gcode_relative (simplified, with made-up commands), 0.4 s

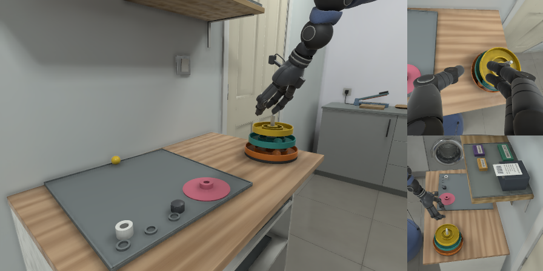R 655 -248 1045, 58 -4 -82, 6 -99 9, 48, tips 0 -35 176, 15 34 178, -15 35 178. Base. Camera 149 389 1167, 78 -57 -27, -59 -81 0

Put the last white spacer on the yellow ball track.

G91 G1 X-21.0 Y89.7 Z-1.2 A-0.4 B-0.4 C8.9 S45.2
M100 (thumb) 0.0 -0.9 -0.2
M100 (index) 0.0 -0.2 1.0
M100 (middle) 0.0 -1.5 0.1
